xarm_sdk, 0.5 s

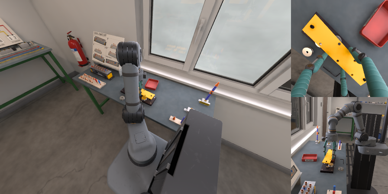R 341 -371 75, 0 -1 -100, -4 -100 1, 84. Base. Head -59 49. Camera -19 102 670, 34 -56 -75, -86 -51 0
arm.set_servo_cartesian([340.9, -371.3, 75.2, 179.4, -0.3, -2.3])
arm.set_gripper_position(558)
base.move(0.0, 0.0, 0.0)
head.move(-59.1, 49.0)

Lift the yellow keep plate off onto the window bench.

arm.set_servo_cartesian([230.6, -402.1, 98.3, 179.8, -0.4, -39.9])
arm.set_gripper_position(464)
base.move(0.1, 0.0, 0.0)
